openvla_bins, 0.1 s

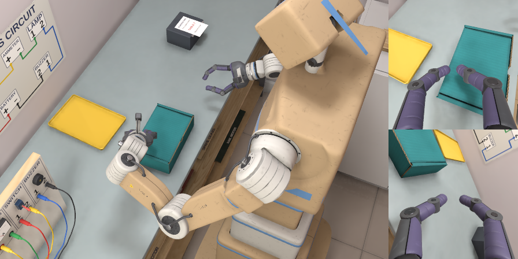R 48 -164 1638, -91 20 36, -30 -92 -25, 20, tips 0 -18 146, 0 18 147. L -172 8 1535, 0 -22 98, 100 3 1, 9, tips 0 13 146, 0 -13 147. Base. Camera 1383, 0 -58 -82

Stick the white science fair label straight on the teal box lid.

130 122 133 132 127 128 40 128 128 128 128 128 128 128 128 128 128 128 128 20 128 128 128 128 128 128 128 128 128
